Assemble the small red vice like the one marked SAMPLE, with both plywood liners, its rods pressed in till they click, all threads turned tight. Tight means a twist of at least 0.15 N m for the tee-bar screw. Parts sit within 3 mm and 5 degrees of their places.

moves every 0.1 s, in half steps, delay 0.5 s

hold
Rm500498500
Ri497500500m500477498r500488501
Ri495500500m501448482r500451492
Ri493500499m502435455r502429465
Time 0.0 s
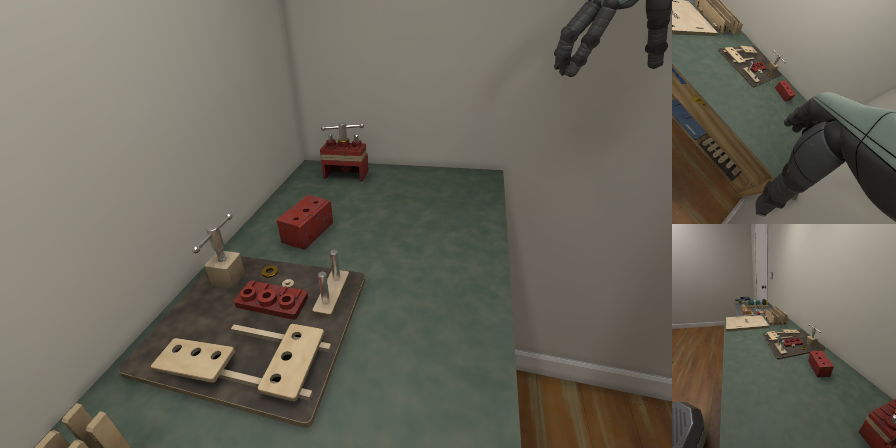C533 R613539422500600500400500504115t519487648i527625649m505626650r484626645e647524351

Rm502451449r503438437
Rm502478463r503470443
hold
Rm501498492r500500491
Ri499500500m500500494r500500498
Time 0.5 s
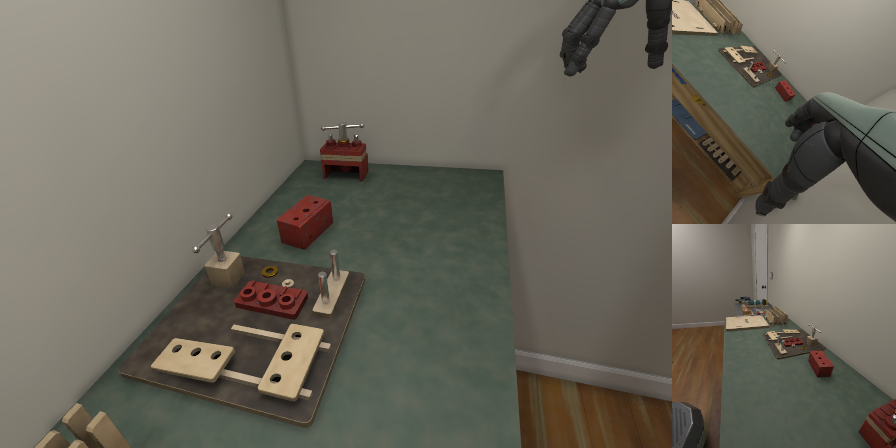C533 R613539422500600500400500504107t519487648i525625649m505601647r484609646e647524351

R491500489t500503501i500497500
R476502475500502500500t500507501i500494500
R457506456t500510501i500491500
R441506437500504500500t500511501i500491500
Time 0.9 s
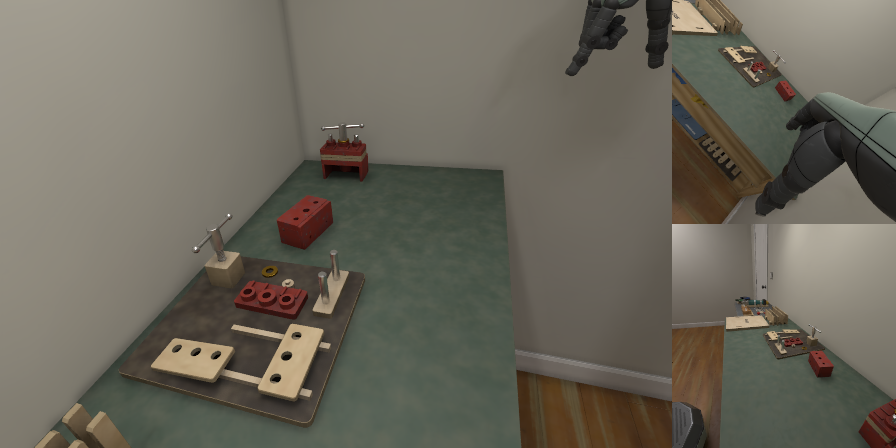C533 R613539422500600500400500504081t520487647i520621650m508553596r486548582e647524351

R431506427500504500500t500511500i500490500
R430506425500504500500t500511500i500489500
R430508425498504501500t500510500i500489500
R429508424498504501500t500510500i500489500
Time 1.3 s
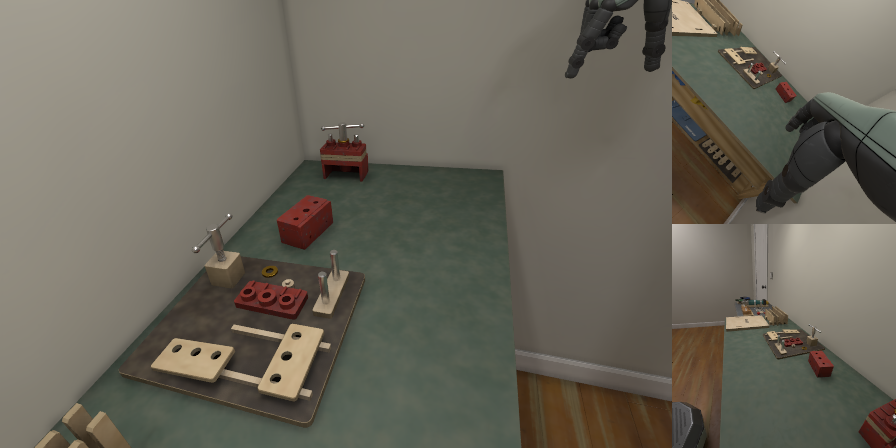C533 R610540419500600500400500505073t520492649i520615650m508553590r486548580e646525349

R429508424498506501500t500510500i500489500
R429508424t500509500i500489500
R429508424500504500500t500509500i500489500
R428508426500506500500t500510500i501489500
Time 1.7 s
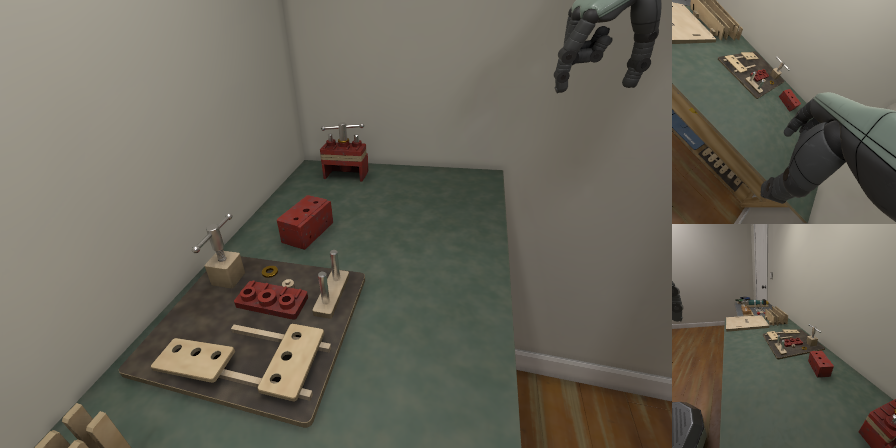C533 R597541405500600501400500508055t520504649i520604650m508553590r486548580e640533339

R428508426t500510500i500494500
R429508424499504503500t499510500i500494500
R429508424499506503500t500510500i500496500
R430508425t500502499i500494499m500500499r500500499
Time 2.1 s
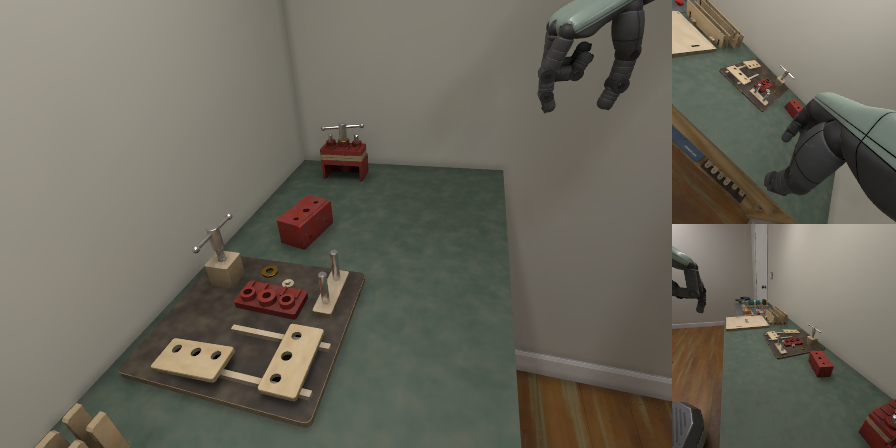C533 R579543386500600500401500512035t520517649i520589650m508553590r486548580e634539327

R430508425498504501500t501507498i501490498m500500497r500500497
R430508425500506500500t500502500i500499500m500499500r501500500
R430510425500504500500t500503500i500499500m500500501
R429508424499504503500t500507499i500496499m500500499r500500499
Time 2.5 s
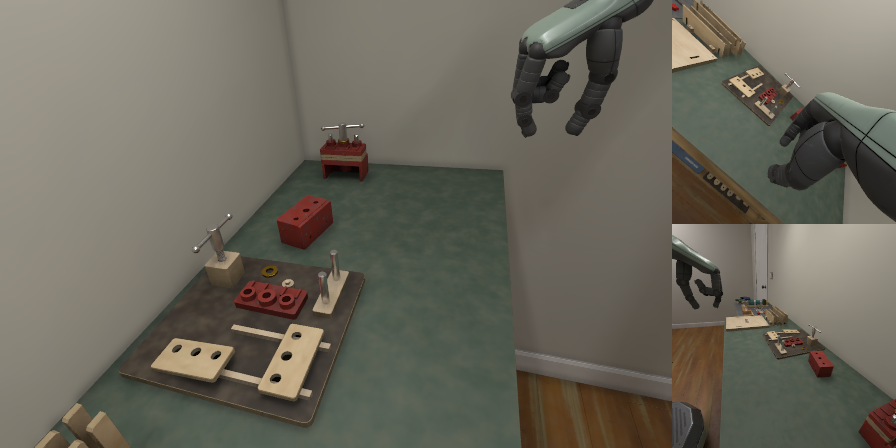C533 R563545369500600500401500516019t519528649i520580650m508553590r486548580e630542316

R429508424499504503500t500501500i500503500m500500501r499500501
R430510425500504500500m500500501
R431510427500506500500r500500501
R432512429499506503500
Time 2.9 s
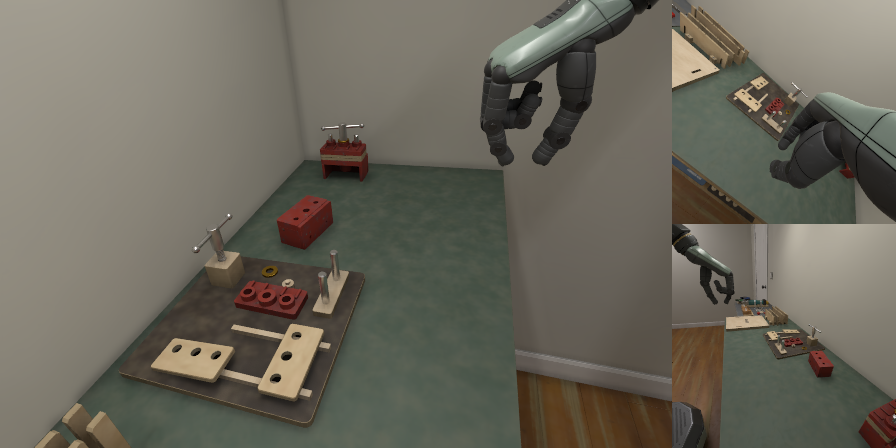C533 R547547353501600500402501520010t520534648i521574650m508552588r487548579e626544307

R444512441
R460510456499502503500t500499500
R477506477
R490502492
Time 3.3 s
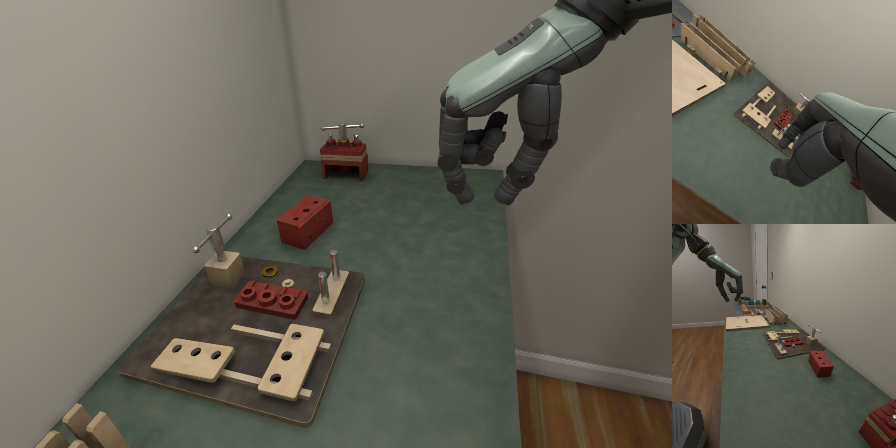C533 R531549336501600500403501523009t520536648i521576650m508552590r486548580e621544301

hold
R503500501500500500500
hold
R500500500 B500500496
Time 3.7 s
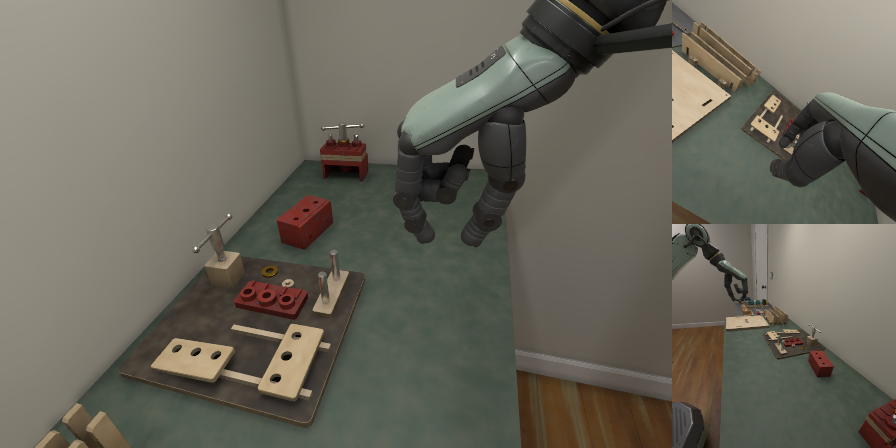C533 R520551324500600500403500526011t520535648i521578650m508552590r487548580e616543296

B500500485
B500500470
R502500503 B500500458
B500500450
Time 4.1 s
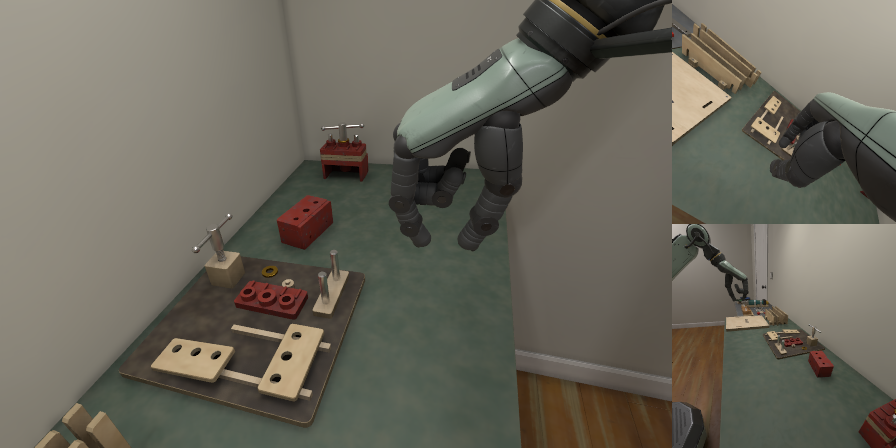C533 R519551324500600500403500526011t520535648i521578650m508552590r487548580e616543296

B500500447
R500500500 B500500448
R500500500 B500500454
B500500463
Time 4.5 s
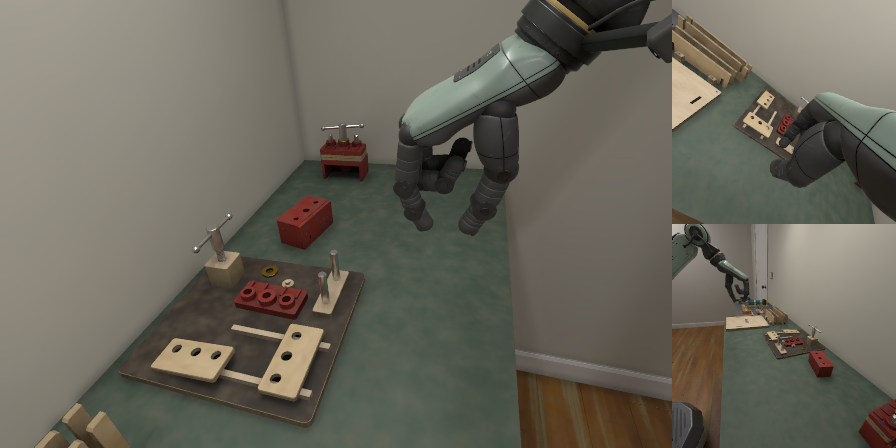C533 R522551333500600500405500532011t520535648i521578650m508552590r487548580e617543298

B500500476
R499500499 B501500490
R498500496 B506500499
B517500501
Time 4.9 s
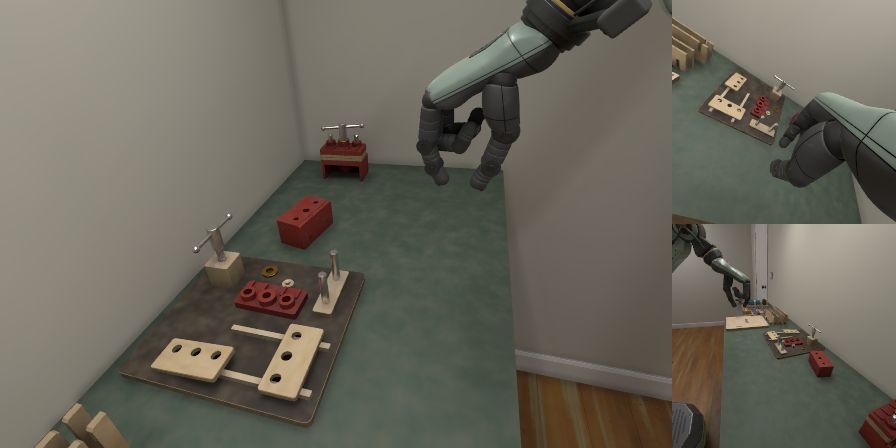C533 R532552356500600500412500547011t520535648i521578650m508552590r487548580e620543307

B529500501
B539500501
R490506505 B547500501
B553500500
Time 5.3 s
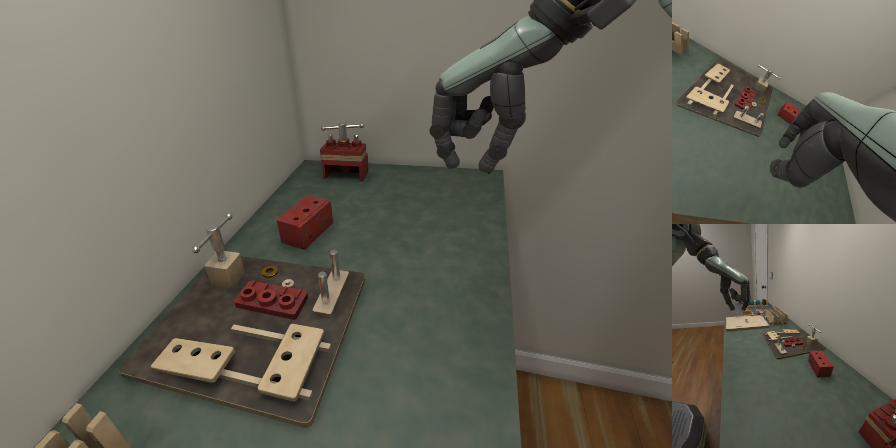C533 R537551365500600500415500552011t520535648i521578650m508552590r487548580e622543311

B555500500
B554500500
B551500500
B544500500
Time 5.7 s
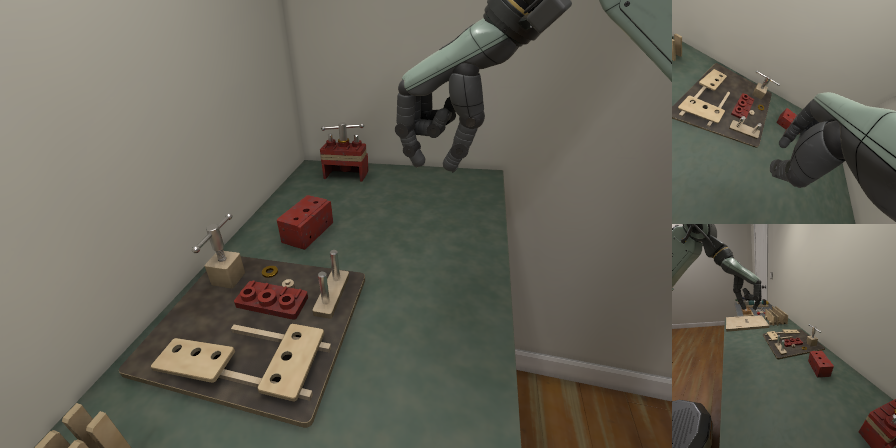C533 R524551368500600500414500552011t520535648i521578650m508552590r487548580e611543314

B536500500
B525500500
B514500500
hold
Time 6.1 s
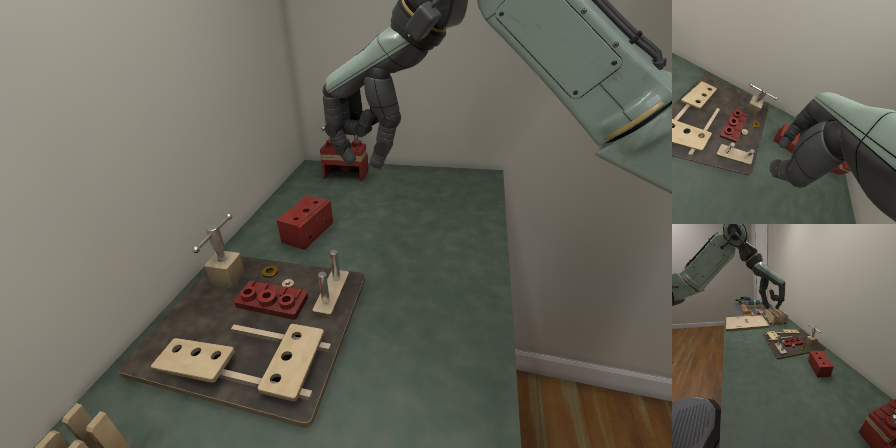C533 R500552376500600500414500552011t520535648i521578650m508552590r487548580e588543322

hold
hold
hold
hold
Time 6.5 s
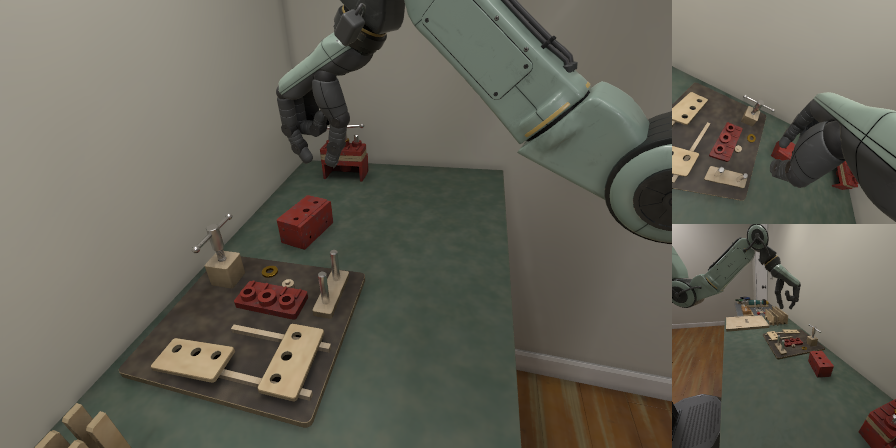C533 R486552381500600500414500552011t520535648i521578650m508552590r487548580e573543327

hold
R500506500e500506500
R503516500e500518500
R501530499e500532500
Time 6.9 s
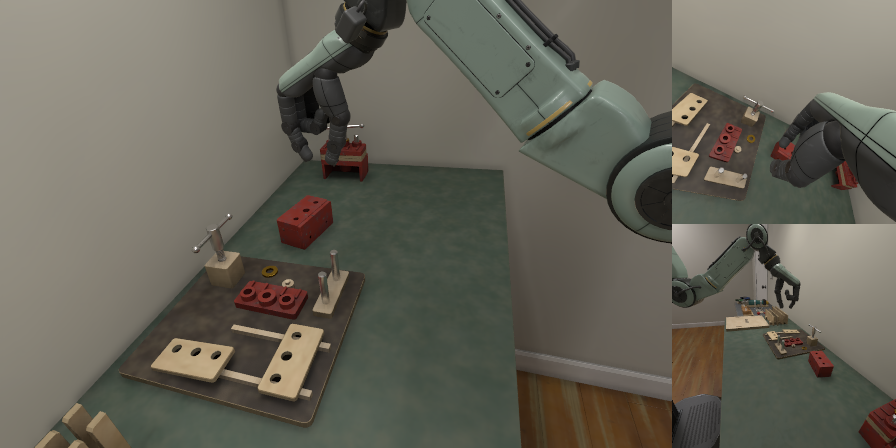C533 R487551380500600500414500552011t520535648i521578650m508552590r487548580e572543327

R500542500e501540499
R497552500e503544497
R500548500e503544497
R500544500e501542499
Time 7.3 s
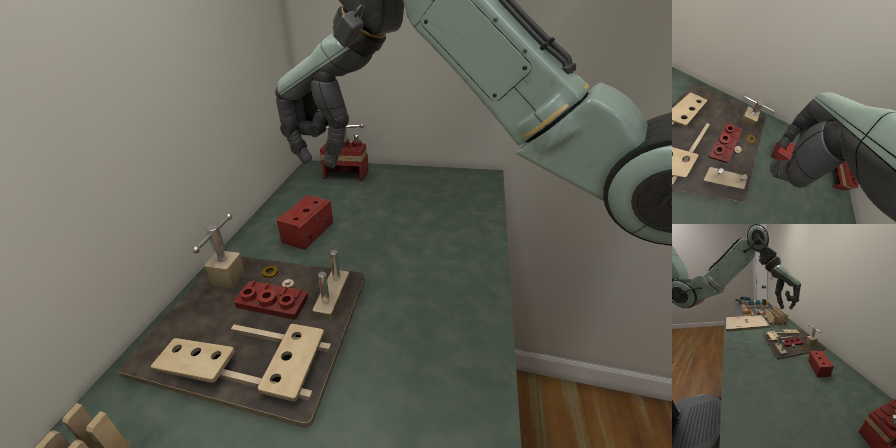C533 R487553381500600500414500552011t520535648i521578650m508552590r487548580e572544327

R500540500e501540499
R500538500e500540500
R500538500e499540501
R500542500e500542500
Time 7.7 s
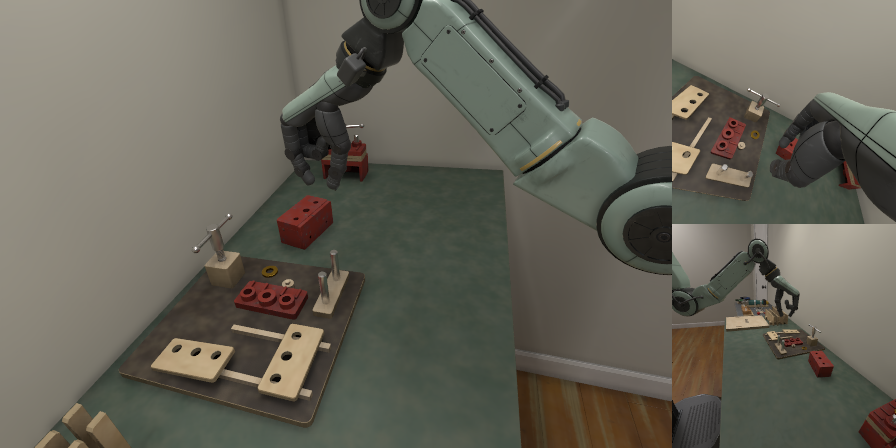C533 R486563380500600500414500552011t520535648i521578650m508552590r487548580e572552327

R500540500e500542500
R500540500e500542500
R500540500e500540500
R500540500e500540500
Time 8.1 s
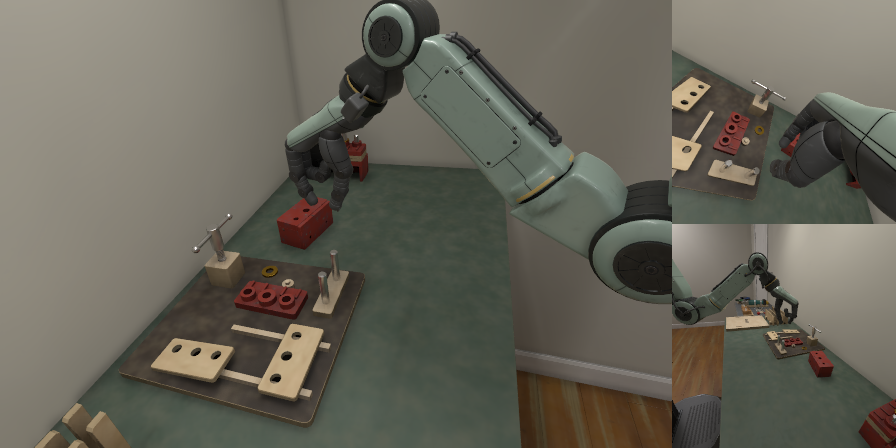C533 R487572381500600500414500552011t520535648i521578650m508552590r487548580e573561326

R500540500e500540500
R500534500e499540501
R501524499e493536504
R500510500
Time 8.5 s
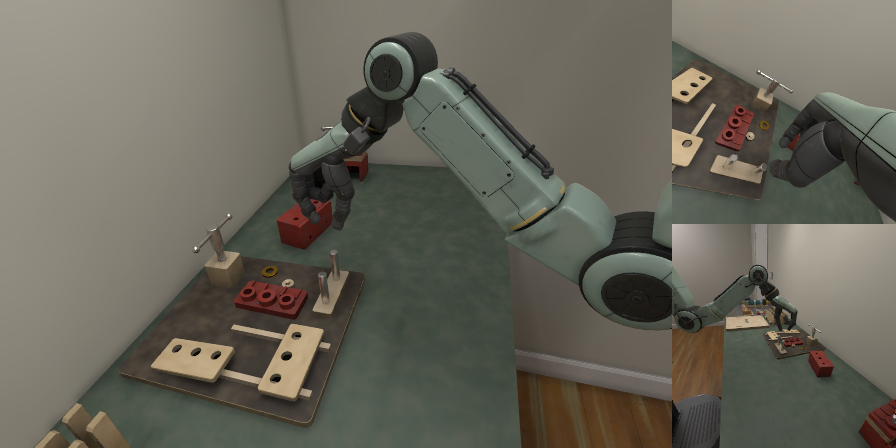C533 R487581381500600500414500552011t520535648i521578650m508552590r487548580e572570327

hold
hold
hold
hold
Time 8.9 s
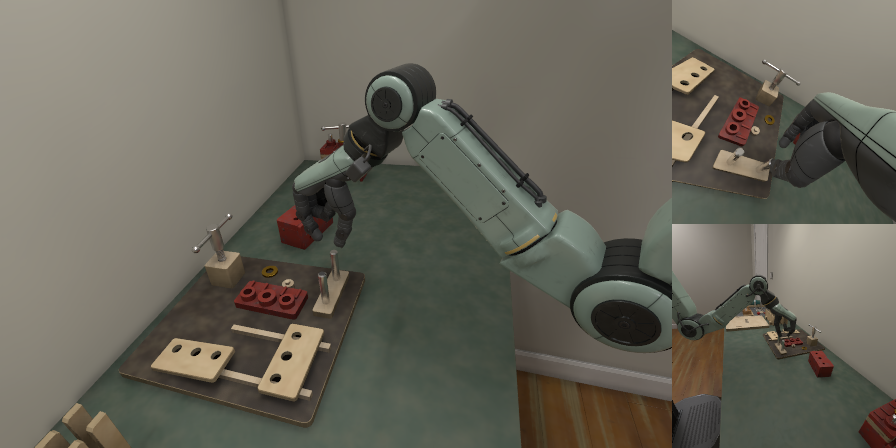C533 R487589381500600500414500552011t520535648i521578650m508552590r487548580e572579327

R503514500
R506528500
R507538501
R506544500
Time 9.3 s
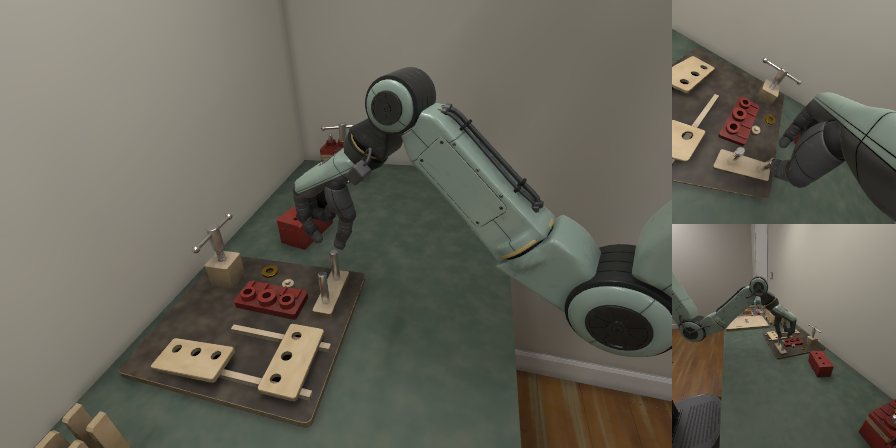C533 R487590381500600500414500552011t520535648i521578650m508552590r487548580e572582327

R503540500
R501532501
R500516500
R500504500
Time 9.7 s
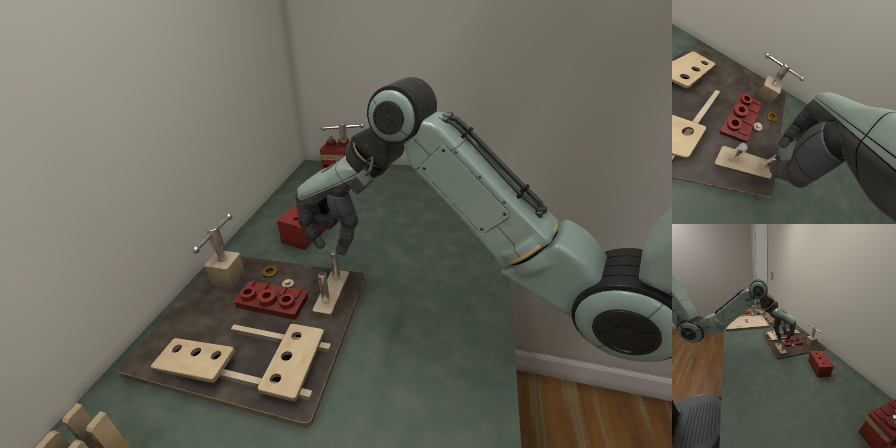C533 R487593381500600500414500552011t520535648i521578650m508552590r487548580e573582326

R500500500
R500500500500502500500
hold
hold
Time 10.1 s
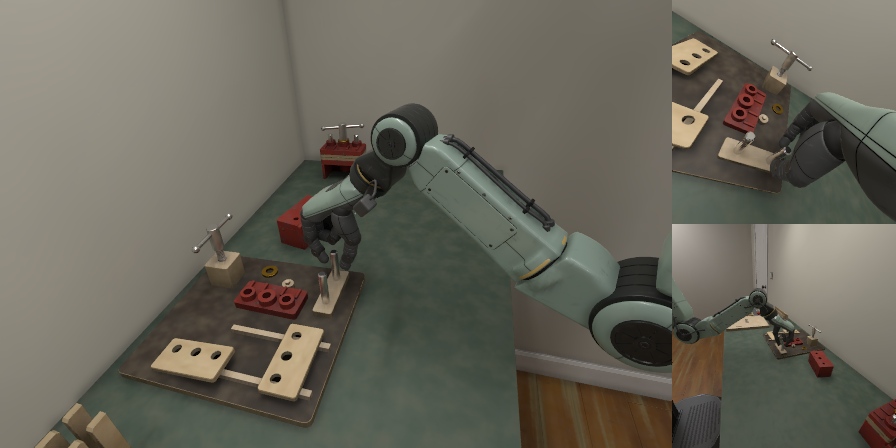C533 R488602381500600500414500552011t520535648i521578650m508552590r487548580e577584324

Rt500501500
Rt500504500i500497500
hold
Rt500504500i500497500
Rt500504500i500496500
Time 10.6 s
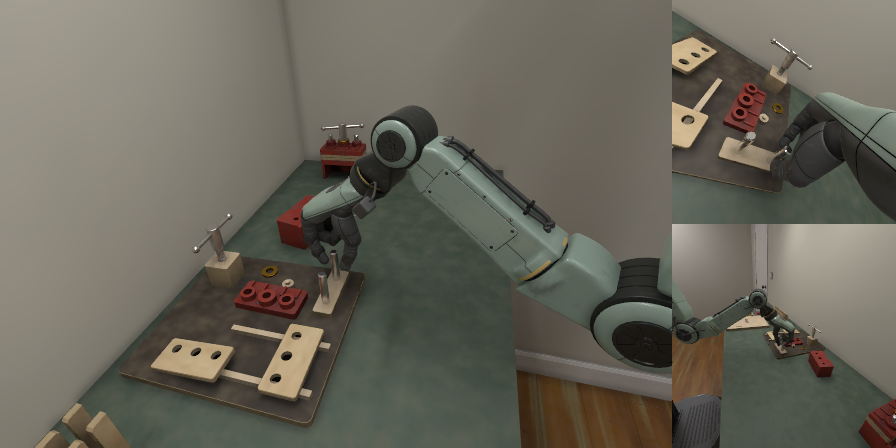C533 R488602381500600500415500553011t520535648i521578650m508552590r487548580e577584323

hold
Rt500503500i500496500
Rt500503500i501496500
Rt500499500i500501500
Rt500505498i501496498m500500499r500500499
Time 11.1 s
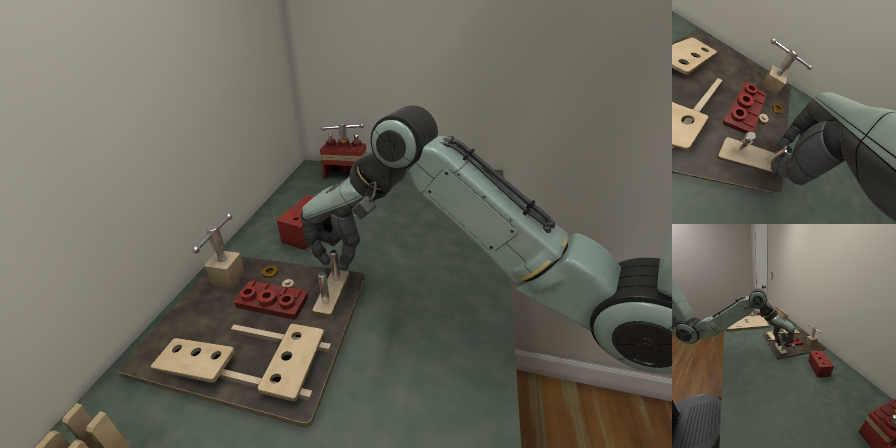C533 R488602381500600500415500553006t520539648i521575650m508552590r487548580e577584323

Rt501511497i501490497m500499496r500500496
Rt501515495i502486495
R500498500i502487496m500500496r500500496
R500488500i502487496m500500496r500500497
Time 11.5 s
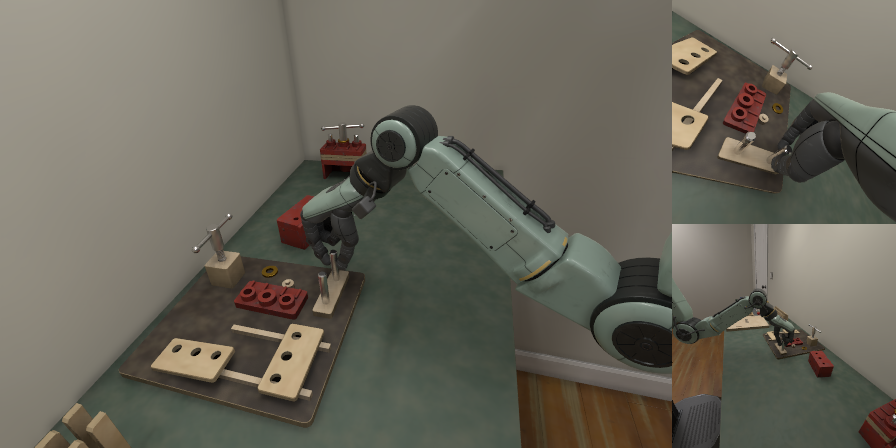C533 R488602381500600500415500553002t520541649i521571650m508552590r487548580e577584323

R499474501t502513496m500500496r500500497
R496464507m500500496r500500497
R491460519m500500496r500501497
R479460543
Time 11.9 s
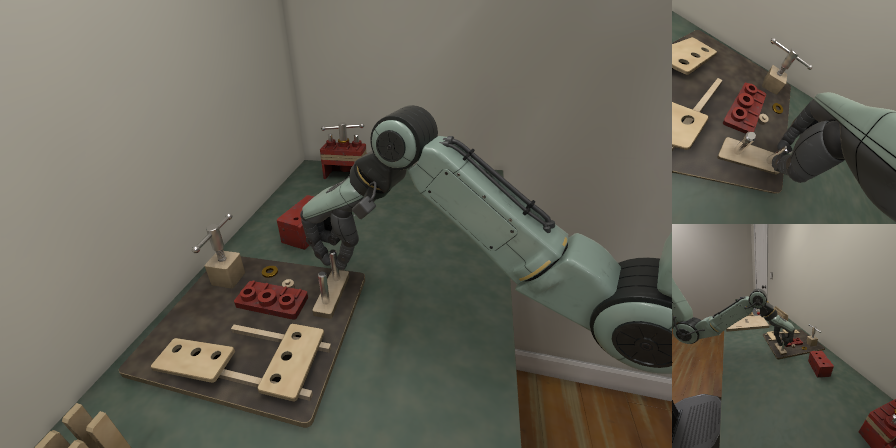C533 R488602381500600500415500553000t520543648i521570650m508552586r487548576e577584323

R465462566m500500496r500501497
R460468578
R457474581
R456478582m500501498r500501498
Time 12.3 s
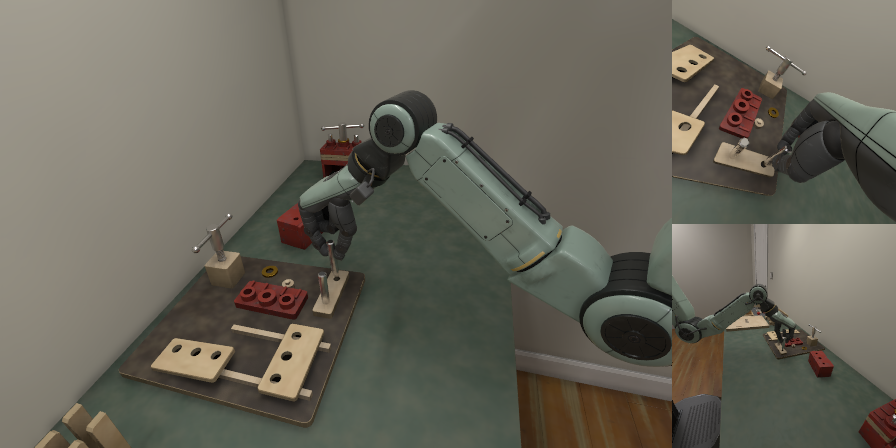C533 R487596382500600500415500553000t520543648i521570650m508552582r487549572e575583325

R456482582
R459490582
R461500576
R471510555
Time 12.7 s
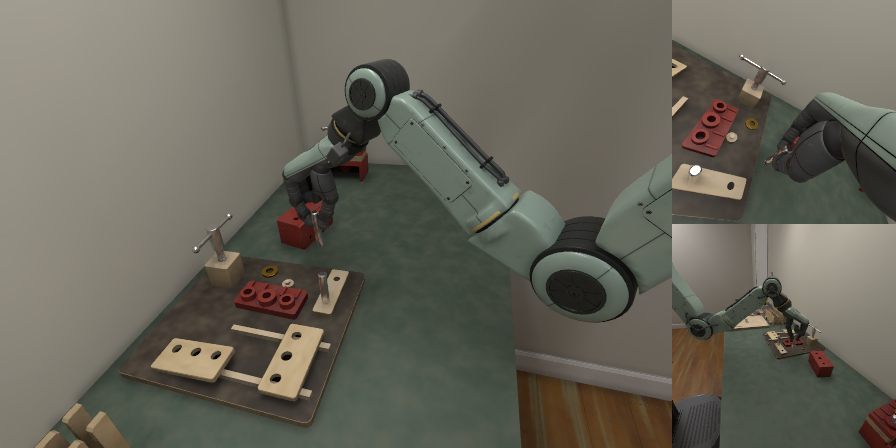C533 R481589394500600500415501552000t520543648i521570650m508552578r487550569e565577336

R483516530
R493512513
hold
R500500500
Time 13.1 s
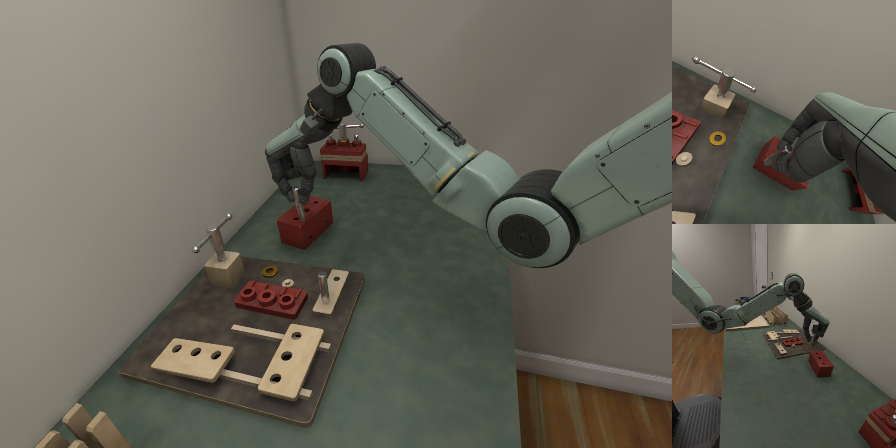C533 R470586415501600499415501552000t520543648i521570650m508553576r487551567e555567349

hold
hold
R500500497501500501500
R501502496503500503500
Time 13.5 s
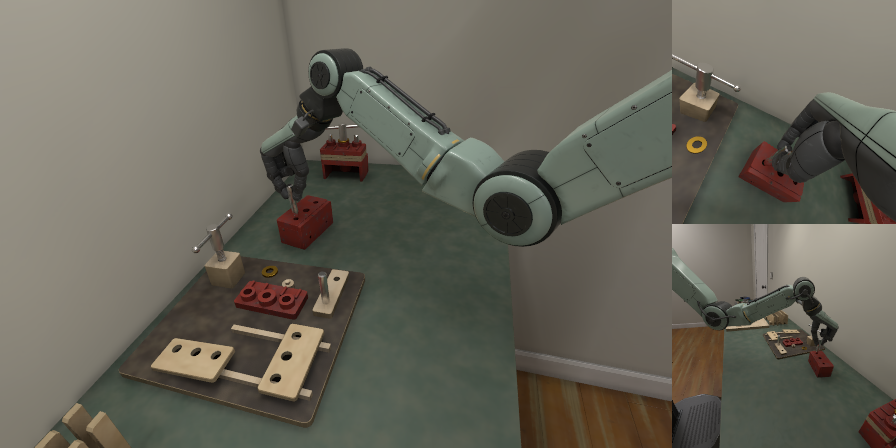C533 R467588421500600499415501552000t520543648i521570650m508553576r487551567e552562354

R503502497502500504500
R503504497502500504500
R501502499503500503500
R501502499503500503500
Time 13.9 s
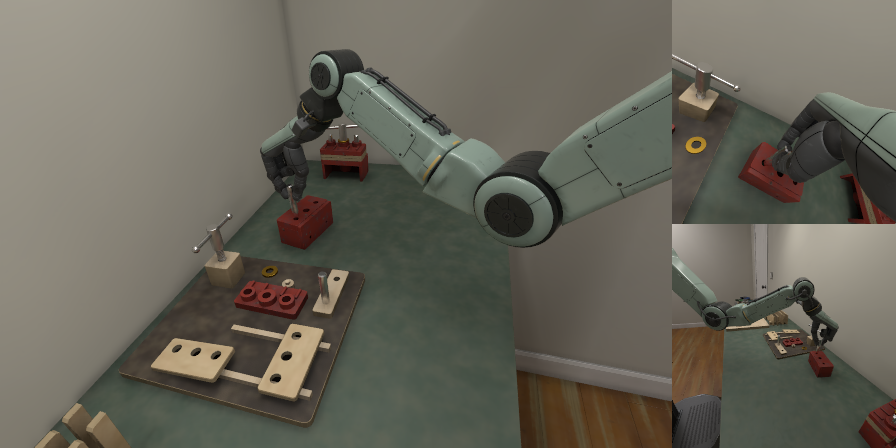C533 R467588421500600500415500553000t520543648i521570650m508553576r487551567e552562353

R501504499
R501506499
R500506500
R500506500
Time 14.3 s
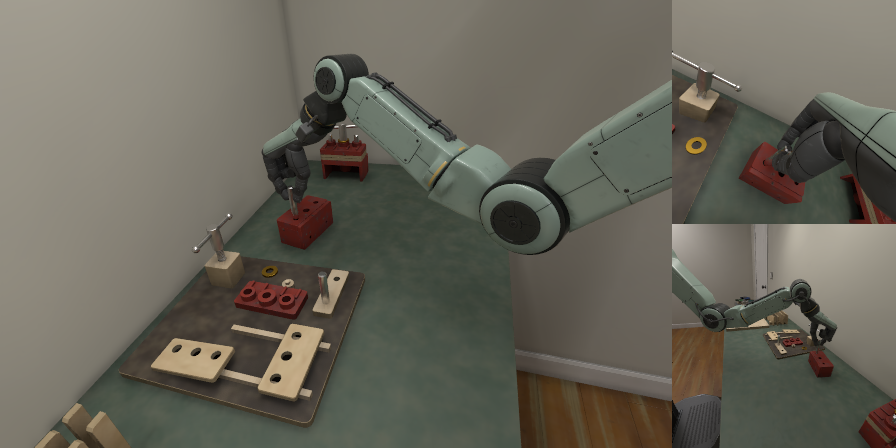C533 R467589420497600502415497552000t520543648i521570650m508553576r487551567e554564352

R500504500
hold
hold
hold
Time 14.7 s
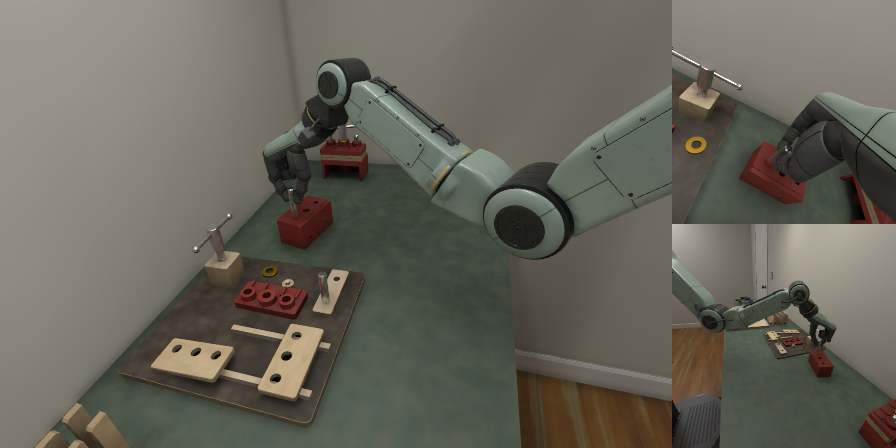C533 R467590420496600503415495552000t520543648i521570650m508553576r487551567e555565351

R500502500
R500508500
R501510499
R500506500
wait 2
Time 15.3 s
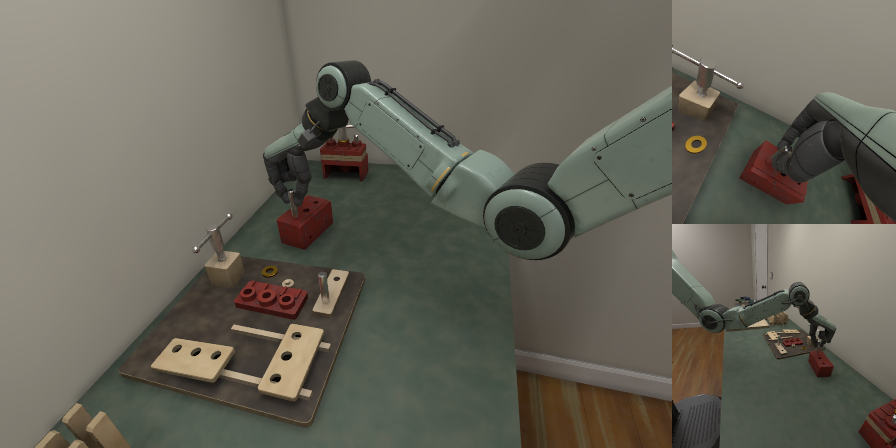C533 R467591420496600503415495552000t520543648i521570650m508553576r487551567e555565351

Rt502510497i501490496m500501500r500501500
Rt501503499i501497499m500501500
R500498500t500499500i500501500m500499500r500499500
R501496499m500499500r500499500
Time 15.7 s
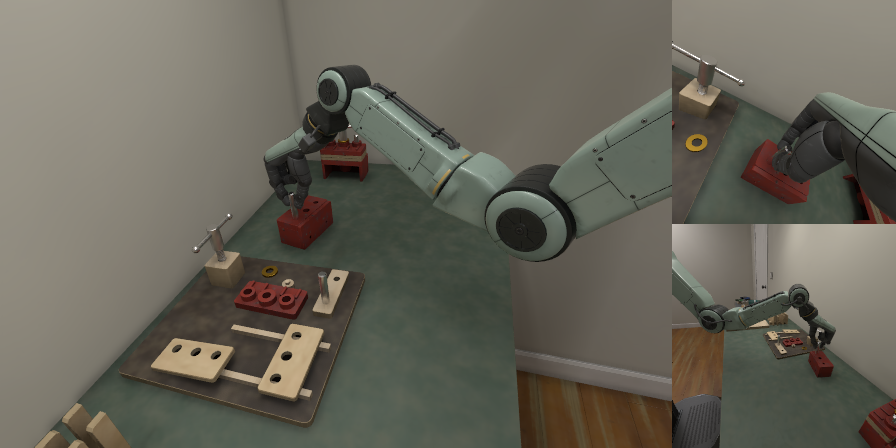C533 R467592420496600503415495552000t520543648i521570650m508553576r487551567e555566350

R501486499t500499500i500501500
R501472499
R501458499t500497500i499503500
R499454501t500495500i499505500m500500502r500499504
R483464509497500497500t500495500m500500505r500499506
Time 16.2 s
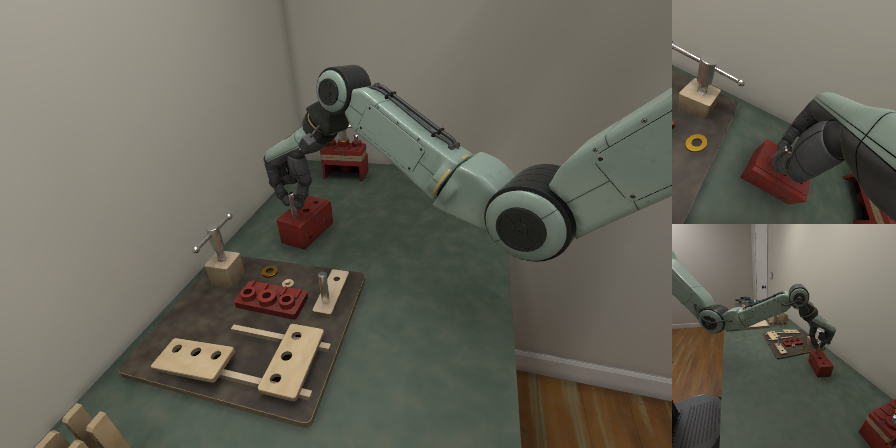C533 R467592420496600503415495552001t520542648i521571650m508554576r487551567e555566351

R469482518496500493500m500497507r500497508
R472502515m500499508r500499507
R485516508497500497500m500500505r500500506
R496522502t500499501m500502504
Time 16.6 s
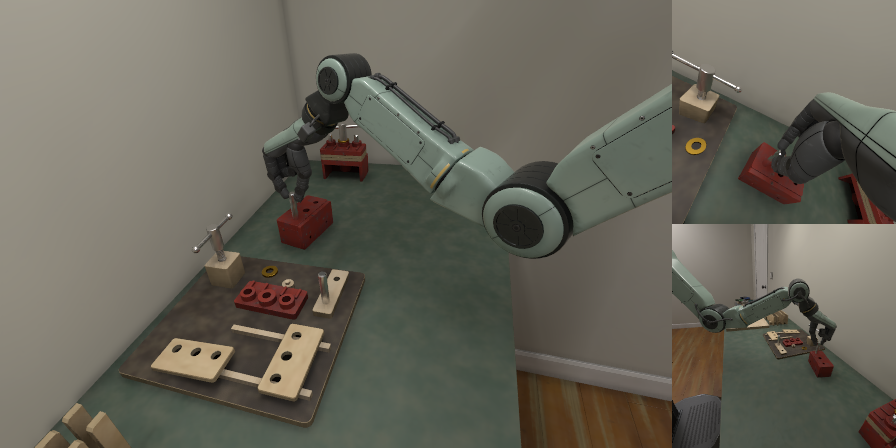C533 R467587420496600503415495552004t520540648i521573650m508553576r487550567e554565351

R500522500m499501504
R501530499r500500501
R500538500
R499542501t499496501m500500501
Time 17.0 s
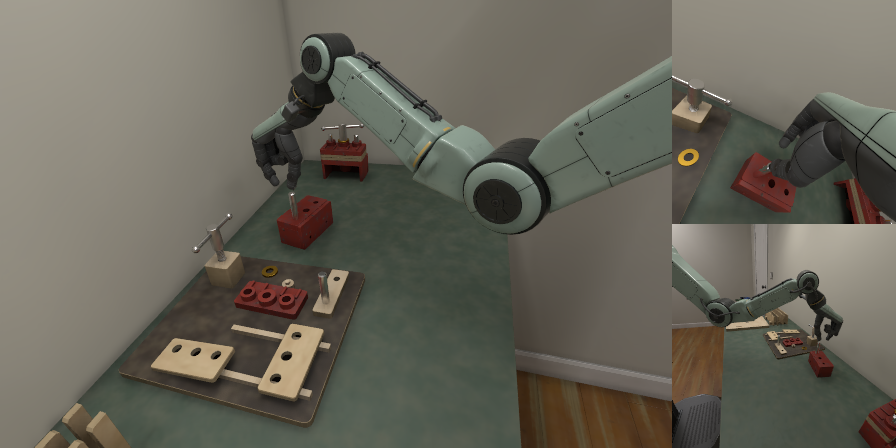C533 R463582423499600501415499553010t519536648i521577650m508551582r487548574e549558356

R500546500t500497501
Rm500500501
R500542500t500497501
R500532500
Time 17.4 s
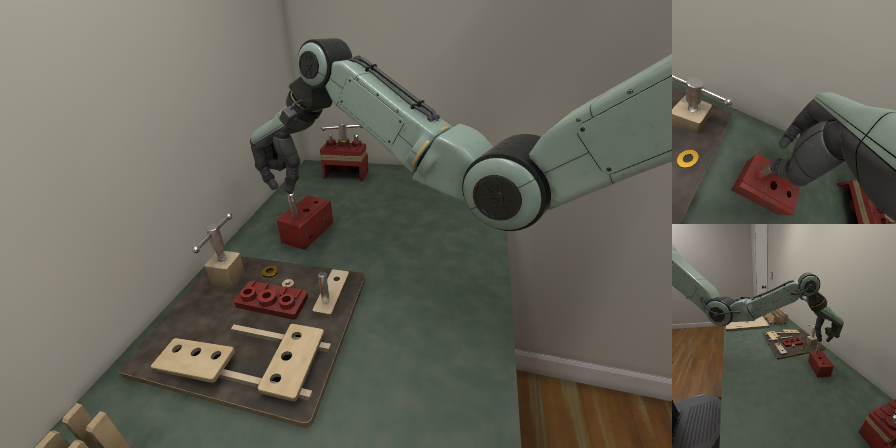C533 R462584423499600500415499553008t521537648i521578650m508552588r487549579e548557356

R500520500t500496501
R500506500
R501494499
R501484499t499496501
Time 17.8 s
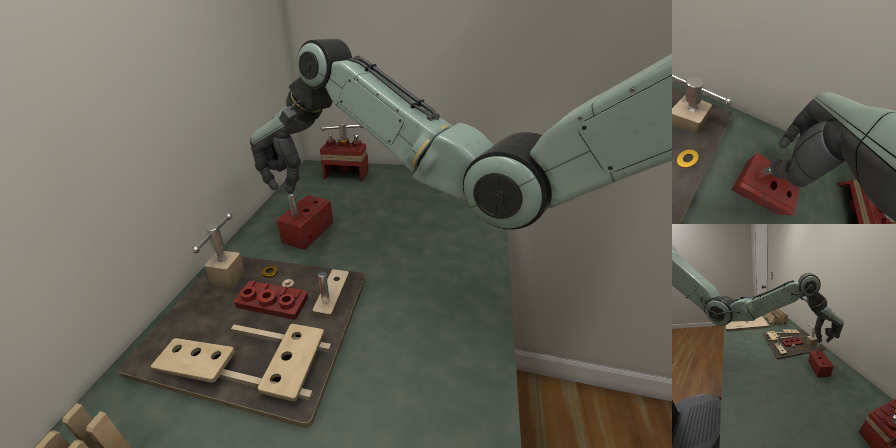C533 R462584423500600500415500553010t520536648i521578650m508552589r487549579e548557356

R501476499t500499500
R500482500t500502500
hold
hold
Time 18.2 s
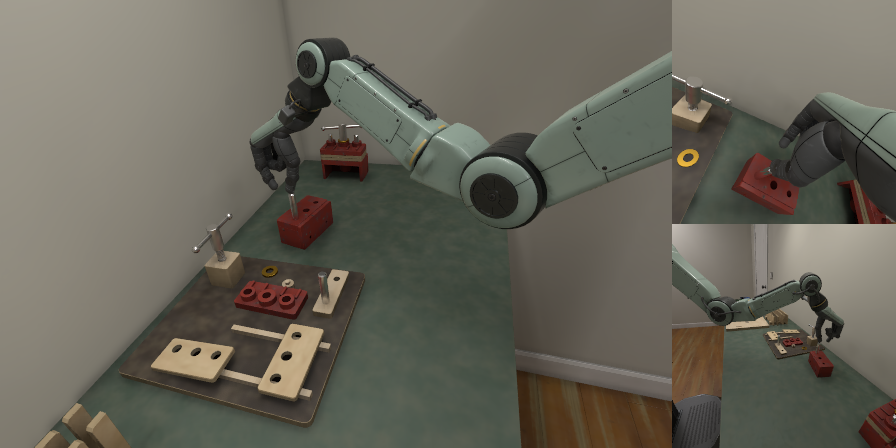C533 R462584423501600499415501553011t520535648i521578650m508552589r487549579e548557357

hold
R506498481
R514496461
R522500441
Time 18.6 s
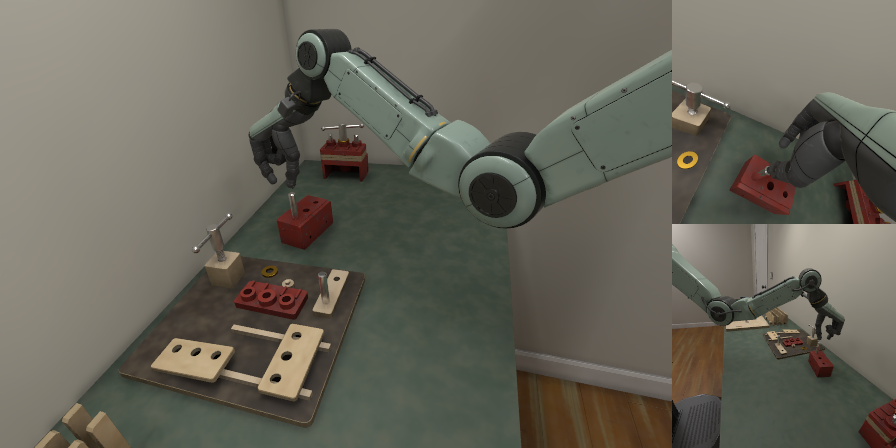C533 R462581423500600500415500553014t519532649i521578650m508552589r487549579e548557357

R527506424
R531510414
R534512411
R535516410
